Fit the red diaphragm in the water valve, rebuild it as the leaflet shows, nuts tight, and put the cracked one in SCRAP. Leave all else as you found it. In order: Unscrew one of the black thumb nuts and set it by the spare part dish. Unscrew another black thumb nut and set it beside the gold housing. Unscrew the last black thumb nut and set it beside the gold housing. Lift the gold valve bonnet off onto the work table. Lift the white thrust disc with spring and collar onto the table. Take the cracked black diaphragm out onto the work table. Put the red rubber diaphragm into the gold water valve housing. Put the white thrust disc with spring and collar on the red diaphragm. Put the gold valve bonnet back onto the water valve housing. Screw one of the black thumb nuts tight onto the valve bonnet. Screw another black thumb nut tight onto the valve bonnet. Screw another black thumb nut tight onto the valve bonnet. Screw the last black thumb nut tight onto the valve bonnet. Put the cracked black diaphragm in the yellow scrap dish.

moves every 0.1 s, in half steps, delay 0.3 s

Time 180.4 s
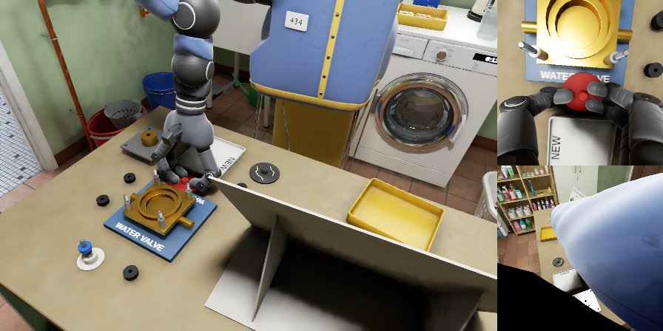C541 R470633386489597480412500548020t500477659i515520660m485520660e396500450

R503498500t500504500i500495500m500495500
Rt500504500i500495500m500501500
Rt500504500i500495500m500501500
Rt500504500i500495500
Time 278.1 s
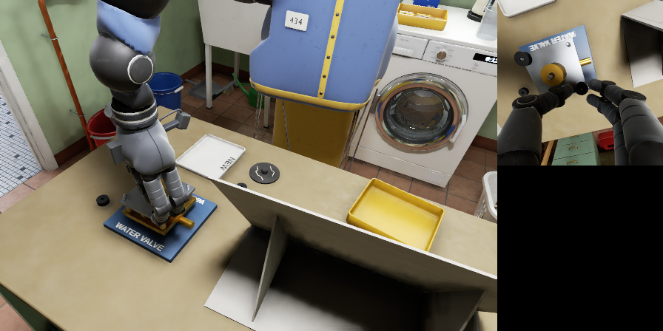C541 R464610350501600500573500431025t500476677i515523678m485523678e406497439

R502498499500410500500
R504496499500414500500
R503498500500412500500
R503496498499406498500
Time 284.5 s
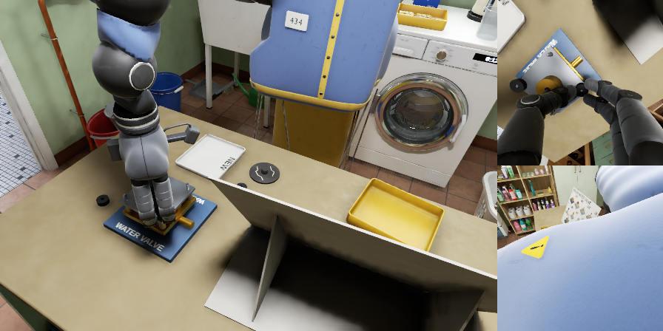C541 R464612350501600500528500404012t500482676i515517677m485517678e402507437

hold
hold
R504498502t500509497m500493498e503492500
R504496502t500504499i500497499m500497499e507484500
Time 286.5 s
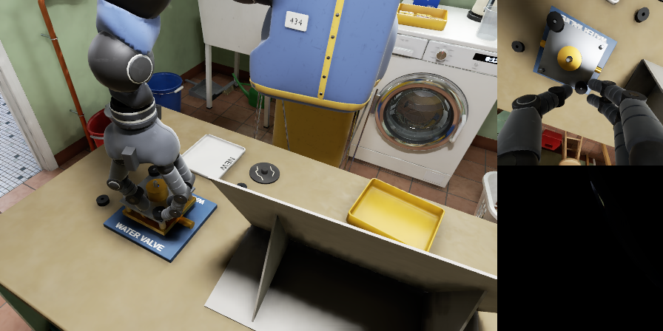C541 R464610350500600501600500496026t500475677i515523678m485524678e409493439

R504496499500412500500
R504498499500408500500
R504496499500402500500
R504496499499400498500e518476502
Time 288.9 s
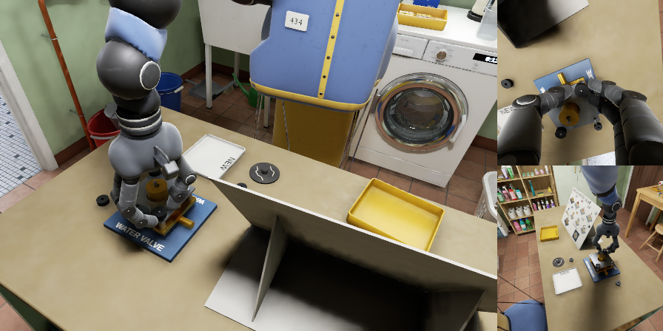C541 R465613350500600500419500442026t500475677i515523678m485524678e433466440

Rt500506500i500495501m500493500
Ri500491501m500490500
Rt500506500i500496500m500495500
Rt500501500m500499500
Rt500505498i500497498m500497498
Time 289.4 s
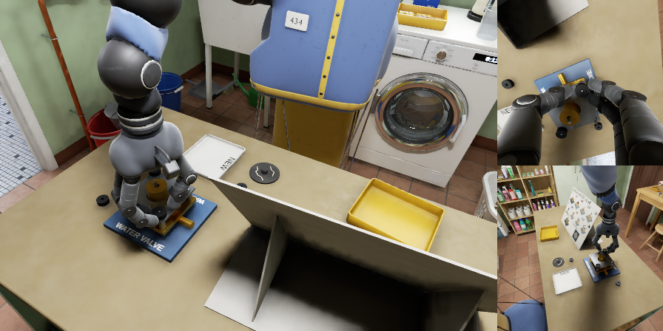C541 R465613350500600499418500442024t500476677i515522678m485523678e433466440

Rt500509496i500493497m500493497
Rt500513495i500490497m500490497
Rt500512495m500491497
Rm500491497
hold
Rt500511496
hold
R503498500500514500500e475524496
R504498499500552500500e424572493
R504498499500584500500e401602489
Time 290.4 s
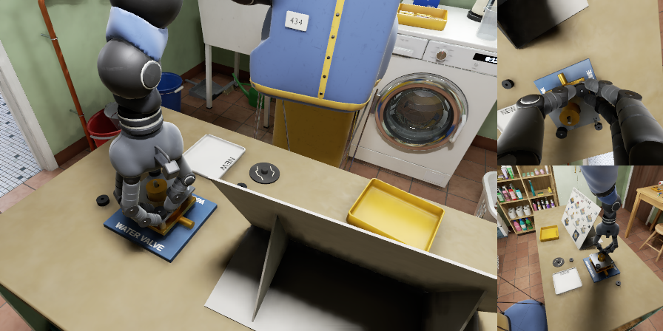C541 R465613350500600499418500442014t500481676i515517678m485518678e433466440

R502498499500596500500
R503498500500600500500
R504498499501602502500
R504498499501600502500
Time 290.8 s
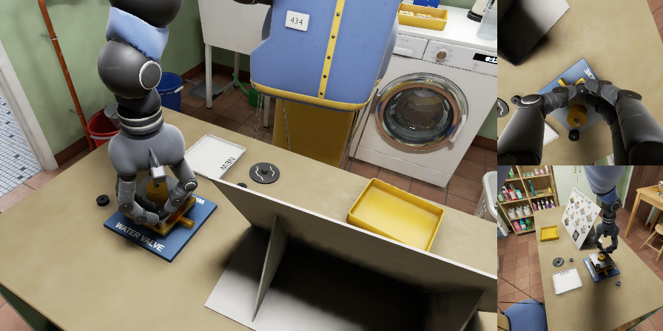C541 R465613350500600499404500472013t500482676i515517678m485518678e420477440

R502498499501600502500
R501498502500602500500e483534493
R501498502500600500500
R501500502501594502500
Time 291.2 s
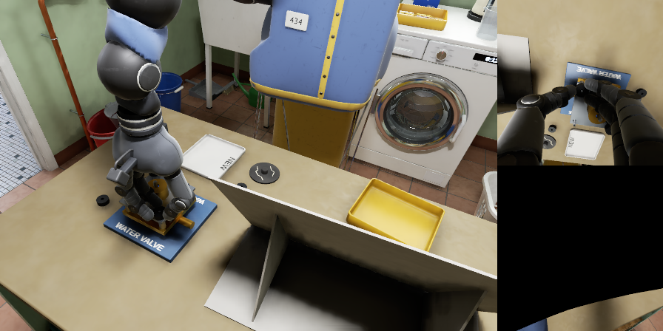C541 R465612349500600500411500545013t500482676i515517678m485518678e414486439

R501500502501590502500e495514493
R501498502500588500500
R501498502500592500500e492520496
R501500502501596502500
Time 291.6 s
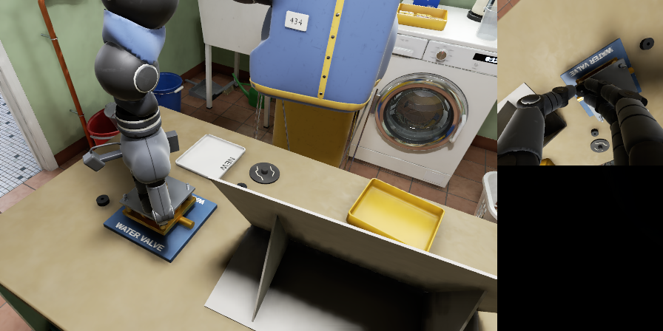C541 R464613349500600500465500594013t500482676i515517678m485518678e410492438

R502498503501600502500
R502498503500600500500e483530497
R502498503500600500500
R502498503500598500500
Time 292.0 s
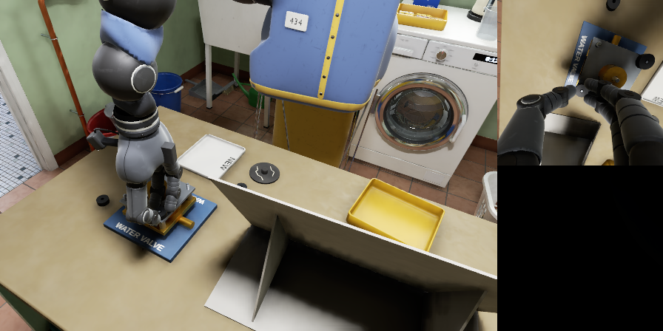C541 R464613349500600500532500595013t500482676i515517678m485518678e409495438

R502498503500596500500i500493497m500490496e488526496
R503498505501596502500
R503498505501598502500
R504500502500596500500e489526498
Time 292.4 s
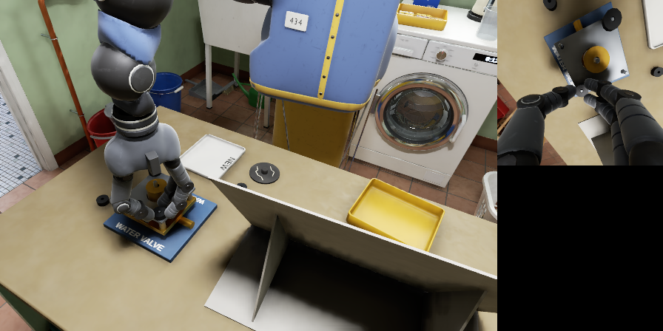C541 R464612349500600500588500548013t500482676i515516678m485518678e405501438

R504500502500594500500
R505500504500594500500t500507497i500498499m500493497
R505502504500592500500t500503499i500502501m500497499e489524498
R504504502500590500500e501496502
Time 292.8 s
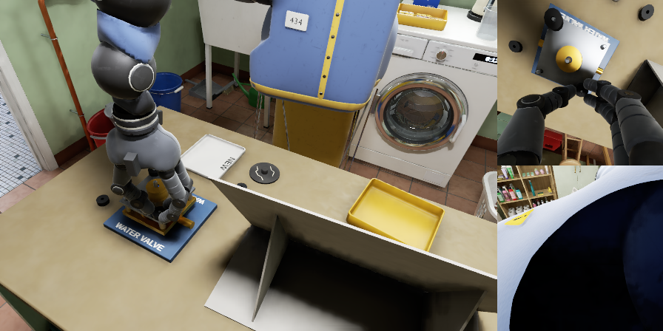C541 R464612350500600500598500478012t500482676i515515677m485517678e403505437

R504504502500594500500i500502501m500498500e504490502
R503504500500596500500
R503504500500596500500e490522497
R504504502500596500500
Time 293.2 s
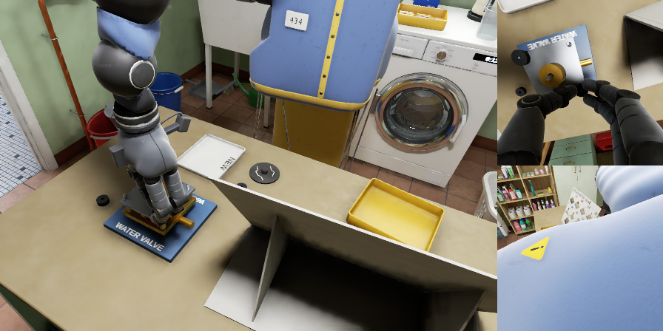C541 R464612351501600500561500421009t500484675i515512676m485517677e402506437

R504504502500588500500
R504504502500552500500
hold
Rm500494498
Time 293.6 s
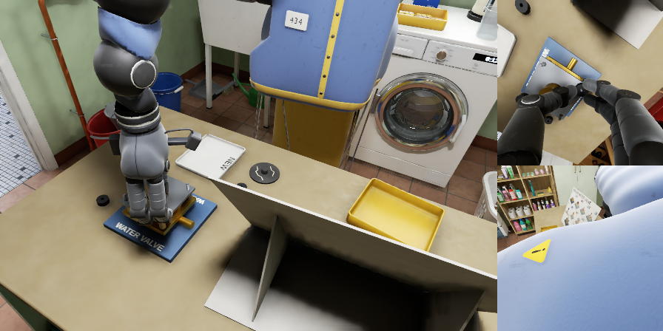C541 R465612350501600500494500400010t500483676i515514676m485518678e401509437

hold
Rt500501500m500496499e502500499
R501500502i500501500m500499500e506488501
R501498502t500499500m500501500e508482501
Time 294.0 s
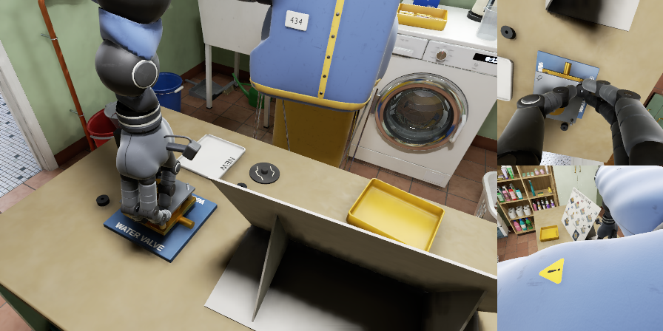C541 R465612350501600499471500404011t500483676i515513676m485519678e401511437

R501494502t500498500i500503500m500502500e507480503
R501488502t500496500i500504500m500504500e508476504
R501478502t500496500i500505500m500504500e512466506
R502468503500494500500t500496500i500506501m500503500e510468507
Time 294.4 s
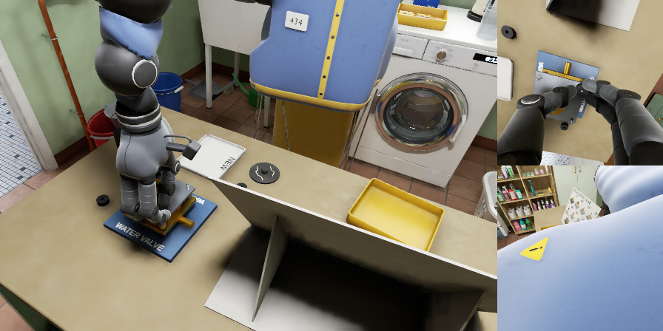C541 R465612350501600500472500404012t500482676i515513676m485520678e402507437

R500460503500474500500t500497501i500505502m500501500e507472510
R490460507500448500500t500497501i500504502e502474516
R471472518500430500500i500503501e491476529
R452486529500420500500
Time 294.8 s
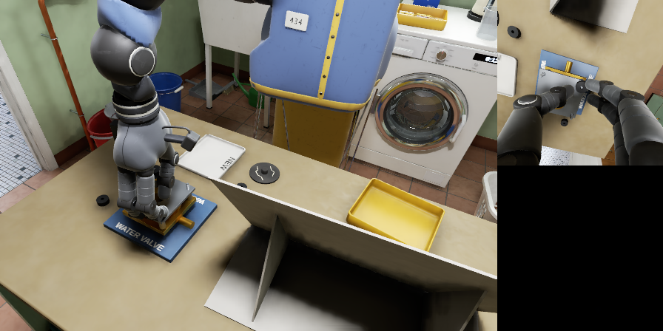C541 R465607351501600500476500403022t500478676i515519676m485524678e404500439

R441494534500416500500
R441496534500416500500i500501500e472490544
R440498533500416500500e475488545
R438496534501412502500e476488546
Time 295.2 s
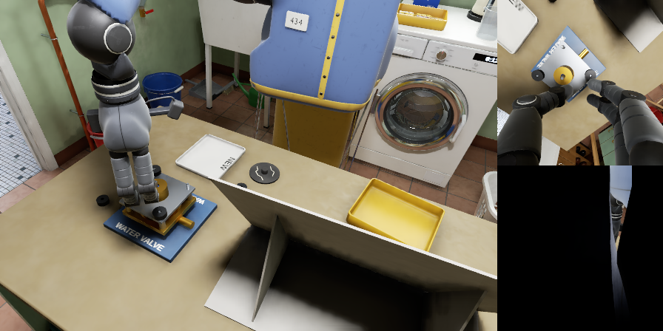C541 R457602355501600500529499404025t500475677i515523678m485524678e402495446

R438496537501412502500e476490546
R439496535500414500500e476492546
R441500534500416500500e478492545
R444506532500414500500e482496540
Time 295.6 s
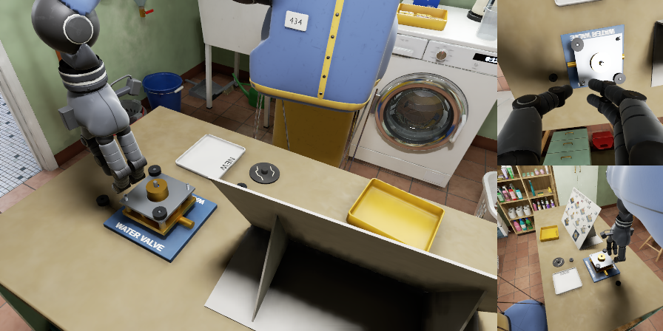C541 R443602362501600500581500441026t500475677i515523678m485524678e396492456

R457518526501410502500e487500526
R466532521500408503500e489506515
R482550513498406501500e492510503
R493568507500402500500e496516488
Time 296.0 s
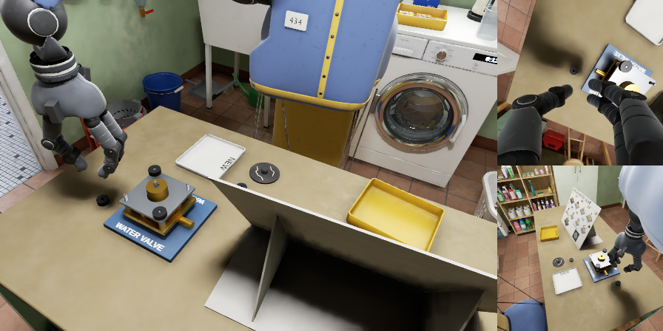C541 R430604370501600500600499502026t500475677i515523678m485524678e391490467

R498570504500422500500e491534480
R501558502498452501500e480552485
R501536502498476501500e480546492
R502514503e489526495
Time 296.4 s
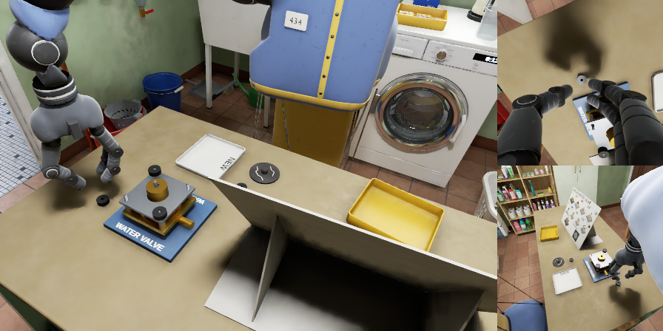C541 R426616372500600501575499567026t500475677i515523678m485524678e390491468

R504498502500498500500
hold
hold
hold
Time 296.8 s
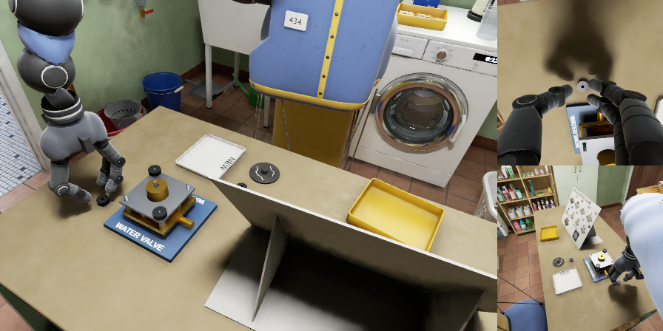C541 R426624372500600501563500578026t500475677i515523678m485524678e387498466

R504514502t500497500i500503500m500502500
R507528503
R507532503i500502500e487538492
R504526502e480548497
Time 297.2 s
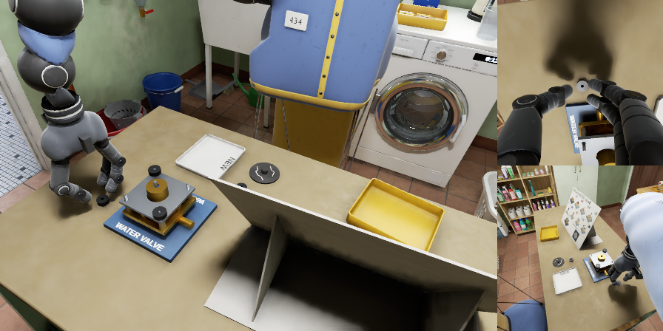C541 R426624372500600501563499578026t500475677i515524678m485524678e387498466

R502514503e484538499
hold
hold
hold
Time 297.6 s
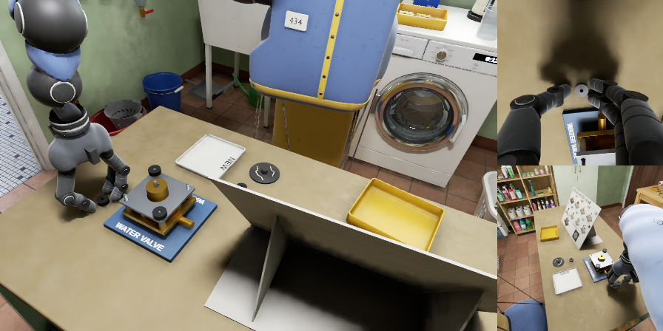C541 R426631372500600501563499578031t500473677i515526678m485526678e385505465

Rt500504500i500496500m500495500
Rt500512500i500488500m500488500
Ri500488500
Rt500504499i500497499m500496499
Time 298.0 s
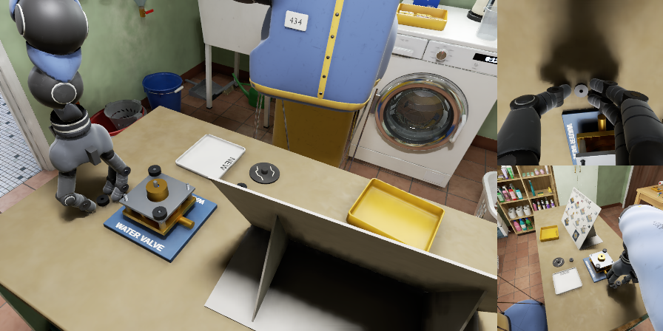C541 R427631372500600501563499578031t500473677i515526678m485525678e384506465

Rt500506497i500496498m500495497
Rt500511495i500493496m500492496
R503494500500496500500
R503474500500472500500t500508497i500494498m500494498
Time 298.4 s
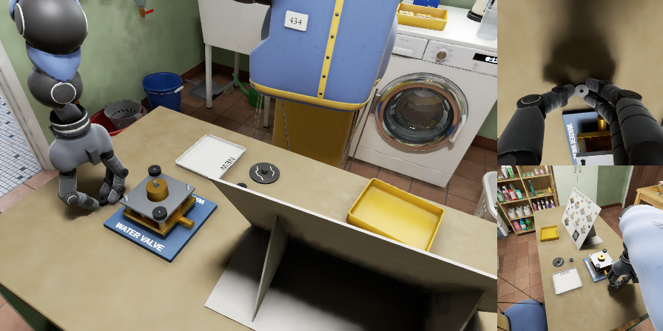C541 R426630372500600501563499578017t500480677i515519678m485518679e384506465

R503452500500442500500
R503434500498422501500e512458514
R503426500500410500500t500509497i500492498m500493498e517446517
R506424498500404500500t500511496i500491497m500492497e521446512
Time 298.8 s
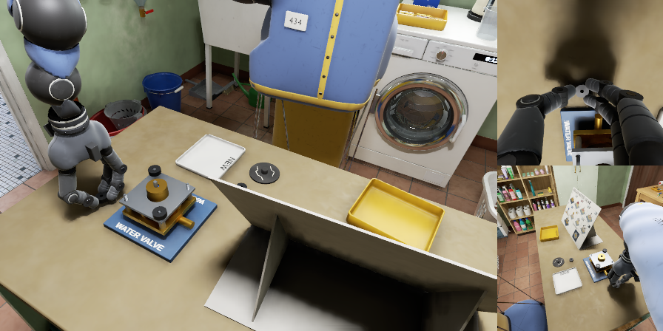C541 R426627372500600501551499586015t500481676i515519678m485517678e385505465

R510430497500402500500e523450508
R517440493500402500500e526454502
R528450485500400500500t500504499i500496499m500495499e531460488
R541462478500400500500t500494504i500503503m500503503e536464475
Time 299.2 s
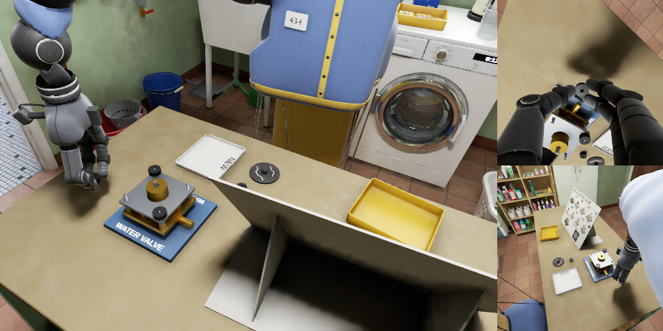C541 R427612372499600500485500599006t500486674i515515677m485514676e388494469

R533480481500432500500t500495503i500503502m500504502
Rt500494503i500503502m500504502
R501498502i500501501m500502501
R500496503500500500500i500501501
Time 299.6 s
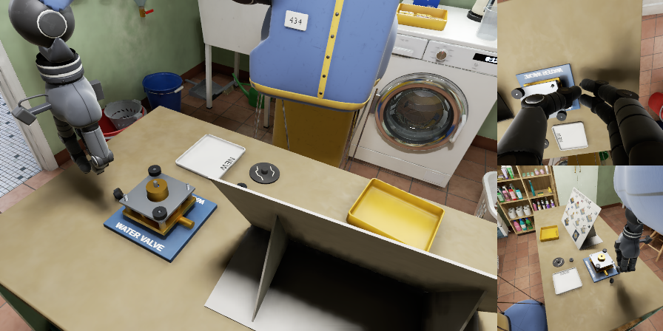C541 R433603368499600499424500564000t500489674i515511676m485510677e395484467

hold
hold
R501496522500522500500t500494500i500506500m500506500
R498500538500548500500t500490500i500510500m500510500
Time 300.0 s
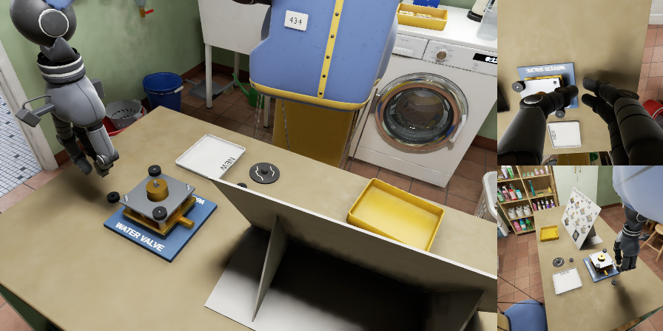C541 R433603368500600500420500561006t500485676i515514678m485513678e396483466

R497518537500564500500
R500540524502572499500e475538503
R501562512502580499500e479546488
R502572503501584502500
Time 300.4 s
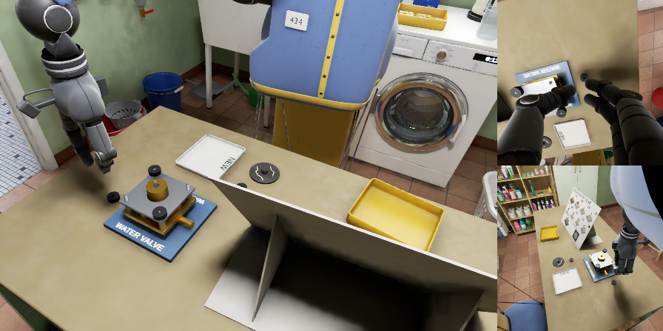C541 R433604373500600499437500577019t500479676i515520678m485520678e394484469

R503568500500564503500
R504552502498538501500
R502528503499518498500
R502510503
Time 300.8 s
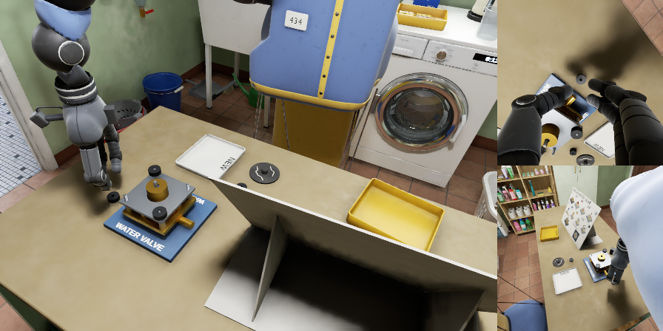C541 R433618375500600501490499600026t500475676i515523678m485523678e389493468

hold
hold
hold
R499512498t500497500i500503500m500503500
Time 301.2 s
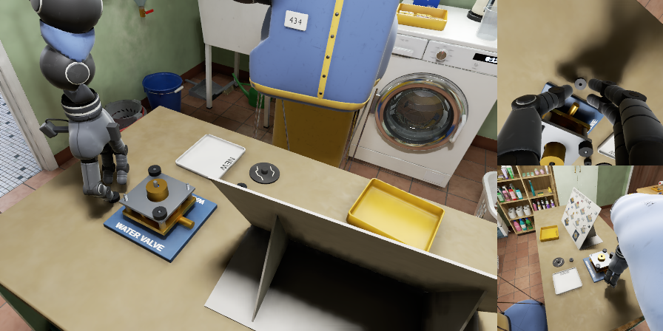C541 R433624375500600500503500600026t500475676i515524678m485523678e387499466

R495526496500500503500
R496532498i500502500m500502500
R500526500
R502514503e490522500
Re491518501
